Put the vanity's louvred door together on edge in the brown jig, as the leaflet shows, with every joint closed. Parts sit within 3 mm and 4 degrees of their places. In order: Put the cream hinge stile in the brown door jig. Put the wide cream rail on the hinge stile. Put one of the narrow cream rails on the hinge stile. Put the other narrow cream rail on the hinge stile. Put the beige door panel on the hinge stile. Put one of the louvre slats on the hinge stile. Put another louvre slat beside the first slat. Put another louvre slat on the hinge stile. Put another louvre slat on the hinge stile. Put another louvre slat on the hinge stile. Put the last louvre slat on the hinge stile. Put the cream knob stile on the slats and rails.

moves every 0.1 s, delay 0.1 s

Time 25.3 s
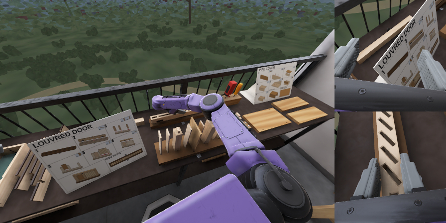C546 R533649390579558523528500404034e550581331 L369578294543549576581515444094e377579180

R500505501
R500506500
R500507500
R500507499
R500507499
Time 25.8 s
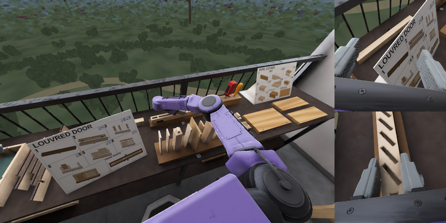C546 R533652390579557523528500404034e549583331 L369578294543549576581515444094e377579180

R500506500
R500506500
R500506500
R499507500
R499507500
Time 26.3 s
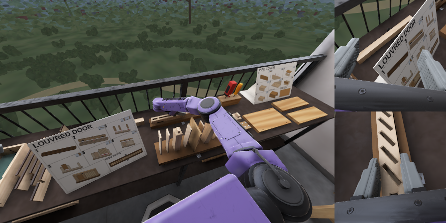C546 R533655390579557522528500404034e548585330 L369578294543549576581515444094e377579180

R500507500
R500506500
hold
R500504500
hold
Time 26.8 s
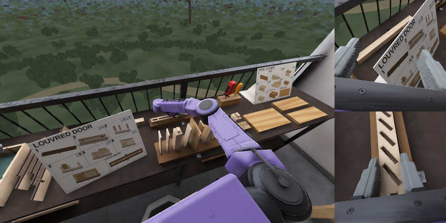C546 R533657391579558523528500404034e547587330 L369578294543549576581515444094e377579181

hold
R500503500500500500518
R500499500
R500489500
R501475500500499500504
R500460500500495500500
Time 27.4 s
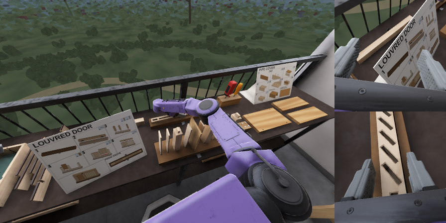C546 R533656390579558523528500404056e548585330 L369578294543549576581514444094e378579180

R500450501500491500506
R500444502500487500500
R500442503500484500506
R499441503500482500500
R499443503500482499503
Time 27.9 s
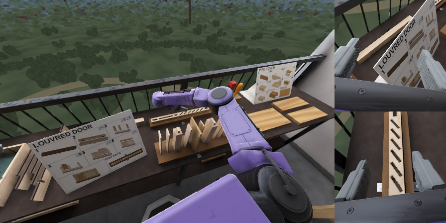C546 R533637391575558533540500409068e557572332 L369578294543549576581515444094e377579180

R499452502500485499500
R499463501500489499500
R499478501500493500500
hold
hold
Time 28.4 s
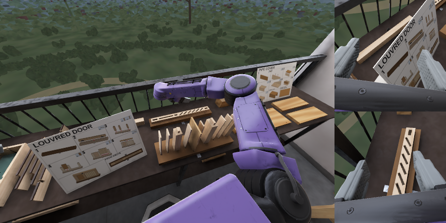C546 R532618392566557548558500419071e566560330 L369578294543549576581515444094e377579181

hold
hold
B500500495
B500500482
R502500500 B500500464
R503501501 L502499502 B500500448
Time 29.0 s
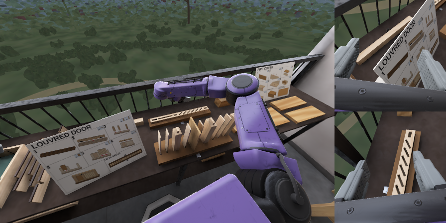C546 R532617392566557549559500419071e569559329 L369578294543549576582515444094e377579183

R504501501 L503499503 B500500439
R503501501 B500500436
B500500441
B500500453
B500500471
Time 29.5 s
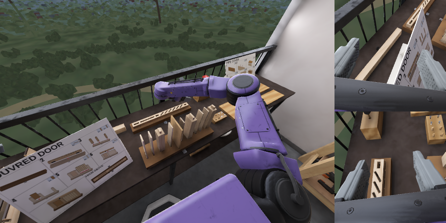C546 R532618392566558549559500419071e567559329 L369578295543549575581515444094e377579180

R498499499
R497499499 L498500498
hold
hold
hold
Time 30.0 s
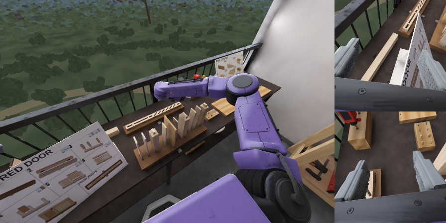C546 R532617392566557549559501419071e567559329 L369578295543549576581515444094e378579181

hold
R500499499500495500500
R499498498499490499500
R498497497499483499500
R498496497498479499500
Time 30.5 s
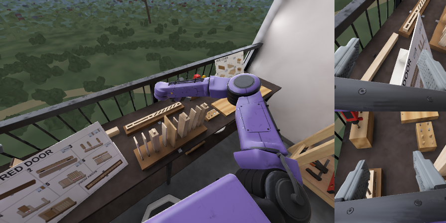C546 R532617392564557551563500422071e568559329 L369578294543549576581515444094e377579180

R498496496498477499500
R497497496498476499500
R496496496498475499500
R496496495498475499500
R496496494498475499500
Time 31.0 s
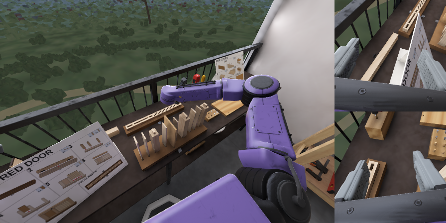C546 R531616390545558568584497446071e581558326 L369578294543549576581515444094e377579181

R496496494498475499500
R496497494499475499500
R496497494498475499500
R496497494498475499500
R496496494498475499500
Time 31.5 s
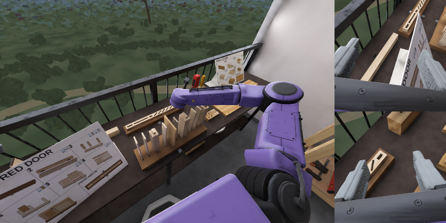C546 R529614388517560578598494483071e598562318 L369578294543549576581515444094e377579181

R495496493498475499500
R495496492498475499500
R495497492498475499500
R496497491498475499500
R496496491498476499500
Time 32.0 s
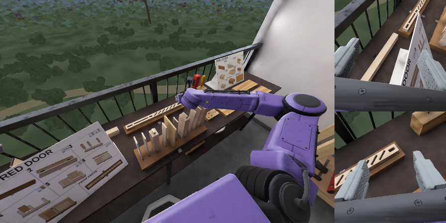C546 R527613385490562578598492519071e610567308 L369578294543549576581515444094e377579181

R496496491498475499500
R496496491498475500500
R496497491498475500500
R497496490498475500500
R497496490498475499500
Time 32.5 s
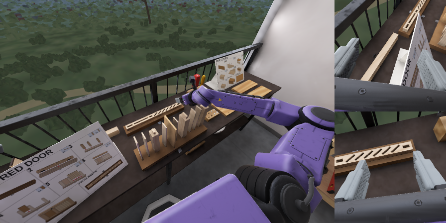C546 R525611381467564569587492549071e616571301 L369578294543549576581515444094e377579181

R497496490498475499500
R496496489499475499500
R496496489499475500500
R497496488498475500500
R498496488498475499500
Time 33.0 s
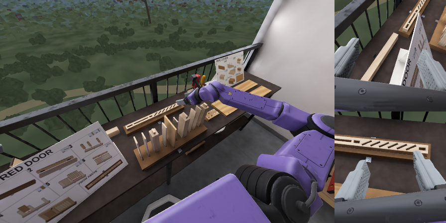C546 R524610377446566553565492576071e619574296 L369578294543549576581515444094e377579181

R498496488498475499500
R498496488498475499500
R498496488498474499500
R498495487498474499500
R499495487498474499500
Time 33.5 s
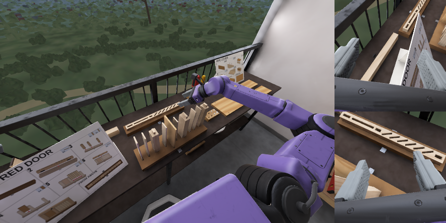C546 R523608372433568529534494594071e619573297 L369578294543549576581515444094e377579181

R500496487498475499500
R500496488498475499500
R500496488498475499500
R500496488498475499500
R501496487498475499500
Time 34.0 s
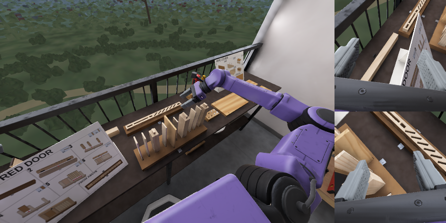C546 R523607367428570502499496600071e616570301 L369578294543549576581515444094e377579181

R501496487498475499500
R502496488498475499500
R502496486498475499500
R503500477498477499500
R503504467499480499500
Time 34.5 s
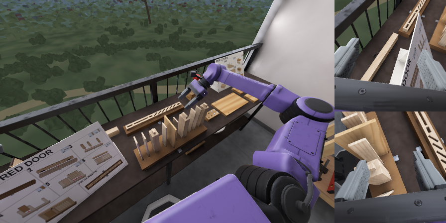C546 R523605362434571475463499593071e610566308 L369578294543549576582515444094e377579181

R503507463499486499500
R503507466
R502505477
hold
hold
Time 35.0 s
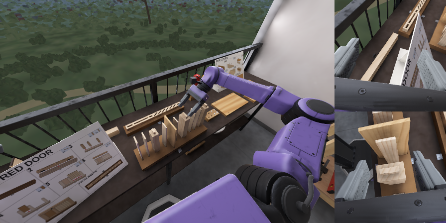C546 R524607349440571462447500585071e612567306 L369578294543549576581515444094e377579181

R500501499
hold
hold
R500511500
R500522500
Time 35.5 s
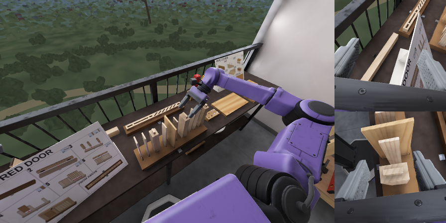C546 R525608348441571462447500585071e612567305 L369578294543549576581515444094e377579181

R500531500
R500531500
R500522500
R500512500
hold
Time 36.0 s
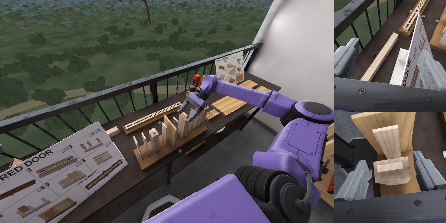C546 R524618348441571462447501584071e612569306 L369578294543549576581515444094e377579180

hold
hold
R500500500500501501460
R501499500500501501460
R501499500500500500460
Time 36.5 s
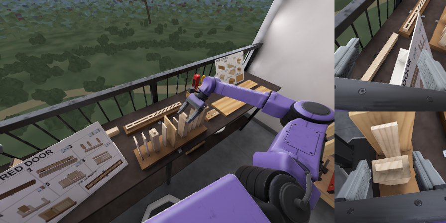C546 R524619348440571462447500585056e612569306 L369578294543549576581515444094e377579180

R500499500500500500490
R500494500500500500490
R500484500500500500490
R496472505500502500500
R490462515500507500500
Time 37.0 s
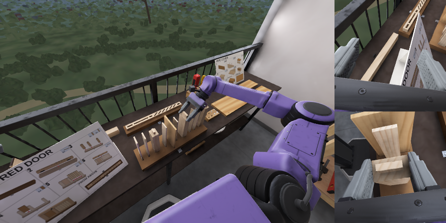C546 R525616348440570462447500585055e612569305 L369578294543549576581515444094e377579180

R481464527500513500500
R472476535500518500500
R464489534501522500500e486496514
R457497525501525500500e489499511
R453500513501526500500e491498508
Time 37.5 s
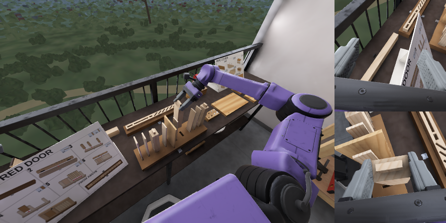C546 R515606359434571476466501594055e608565310 L369578294543549576582515444094e377579180

R450500503500526500500
R449500496500526500500
R448499493501526501500
R448500492501525501500
R448499492501525501500
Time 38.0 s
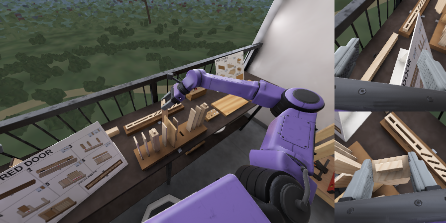C546 R494606360430571501502500600055e603562313 L369577294543549576581515444094e377579181

R448499492500525501500
R448499492500525501500
R449499491500525501500
R449499491501525500500
R450499491501525500500
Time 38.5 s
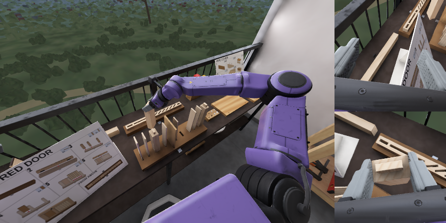C546 R473606357435571525537501593055e590551319 L369577294543549576581515444094e377579180

R450499492501525500500
R450499492501526501500
R450499491501526501500
R451500498501525501500
R452500511501525501500
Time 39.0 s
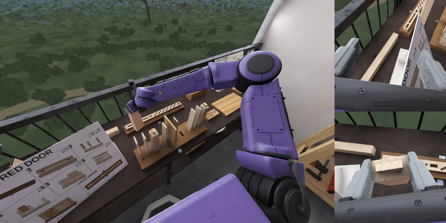C546 R450606354450571549570500571055e557539322 L369577294543549576582515444094e377579181

R458501522501522501500
R467501528501517501500
R479501523500511501500
R491500515
R498499506
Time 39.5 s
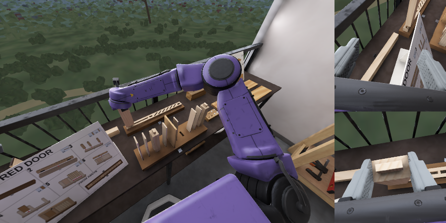C546 R438607363462571559584501554055e538541320 L369578294543549576582515444094e378579180

hold
hold
hold
R500500500
R500502500
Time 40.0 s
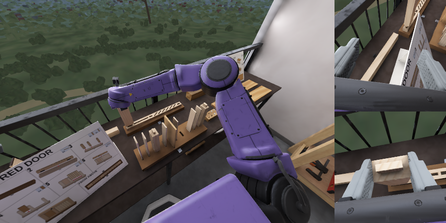C546 R437607364462571559585501553055e538541320 L369577294543549576581515444094e378579180

R500504500
R500506500
R500506500
R500506500
R500506500
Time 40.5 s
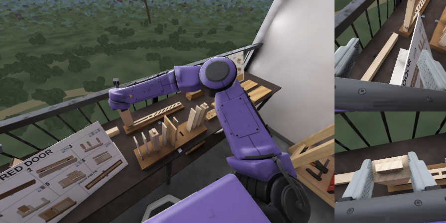C546 R437609364462571559585501553055e537542321 L369577294543549576581515444094e377579181

R501507500
R501507500
R501507500501500499500
R500507500
R501507500
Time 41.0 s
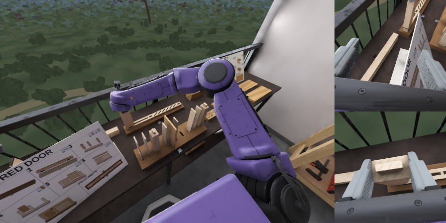C546 R437612364462571559584501553055e537544321 L369577294543549576581515444094e377579181

R501506500
R501504500
hold
hold
hold
R501501501500500499515
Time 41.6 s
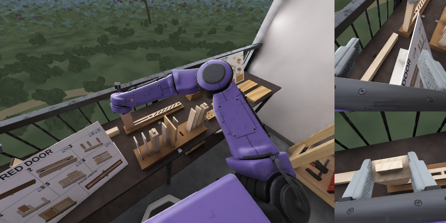C546 R437613364462570560585501553055e536545322 L369577295543549576581515444094e377579181

R501499501
R500486501
R501473499500499500500
R504464496500495500500
R508464491500490500500
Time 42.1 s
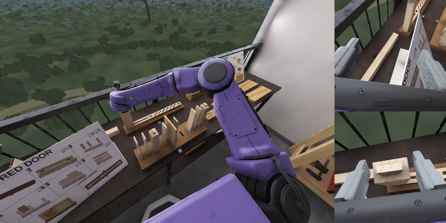C546 R437609364462571559584500554070e538542321 L369577294543549576581515444094e377579180

R512474488500484500500
R515488486500480500497
R517498484499477500500
R518501482500476500500
R518502481500476500500
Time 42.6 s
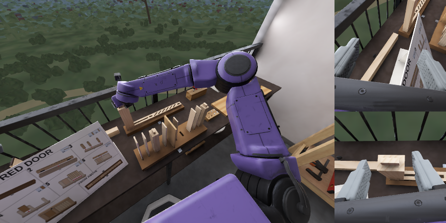C546 R442601359450571550571500571067e550540322 L369577294543549576581515444094e377579181

R518503481500475500500
R518503481499475500500
R519503481499475500497
R519503481499476500500
R519503481499476500500
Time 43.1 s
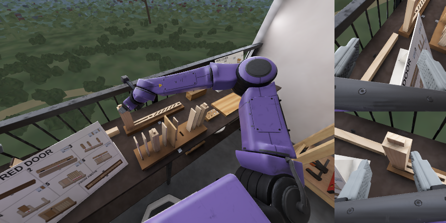C546 R449602352436571530542500591064e566544324 L369577294543549576581515444094e377579181

R520503481499476500500
R520502480499475500500
R520502481499475500500
R520502480500475500497
R521503480499475500500
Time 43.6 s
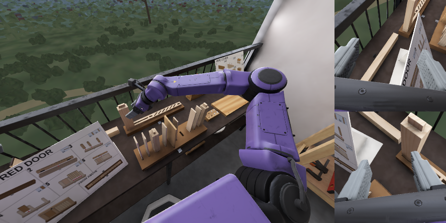C546 R458602344430571507510500600064e578552325 L369577294543549576581515444094e377579181

R521503480499475500500
R521503480499475500500
R522502480499475500500
R522502480499475500500
R524503479499476500497
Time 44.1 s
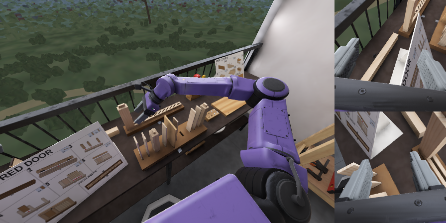C546 R466603336431571483475500597061e585560324 L369577294543549576581515444094e377579181

R530506476499478500500
R537509472499481500500
R537510472499487500500
R532510477
R520508485
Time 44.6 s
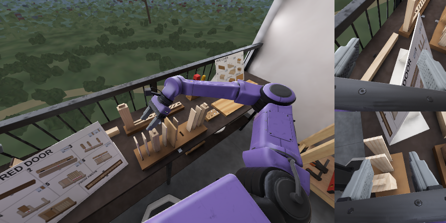C546 R480606325439570463448499585058e595565320 L369577294543549576581515444094e377579181

hold
hold
hold
hold
hold
